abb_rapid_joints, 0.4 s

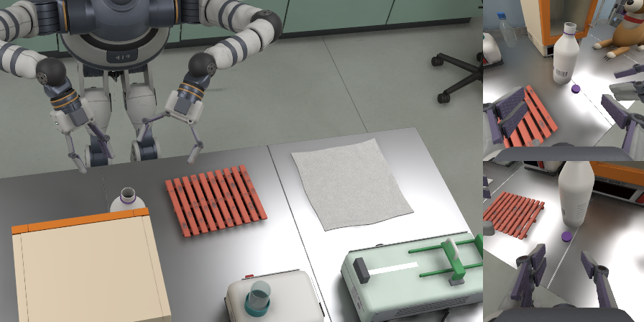R joints 144 43 77 93 -79 -60 26, 561 -142 131, 54 33 -77, 45 -89 -7, 62. L joints 137 33 82 92 -94 -44 38, 590 22 158, 65 -52 -56, -55 -82 12, 120. Torso joints 379. Camera 1680 -242 1512, -59 25 -77, 25 96 12
T_ROB_R: MoveAbsJ [143.9,43.2,76.8,93.1,-79.4,-60.3,26.0], vmax, fine, tool0;
T_ROB_R: g_MoveTo 62.4;
T_ROB_L: MoveAbsJ [137.0,33.0,82.3,92.4,-94.0,-43.5,38.4], vmax, fine, tool0;
T_ROB_L: g_MoveTo 120.0;
Set_torso [379.3];

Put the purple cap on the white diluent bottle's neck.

T_ROB_R: MoveAbsJ [133.6,44.2,76.2,92.7,-89.7,-40.8,20.6], vmax, fine, tool0;
T_ROB_L: MoveAbsJ [123.6,27.9,82.4,81.2,-107.0,-18.9,30.9], vmax, fine, tool0;
Set_torso [377.9];
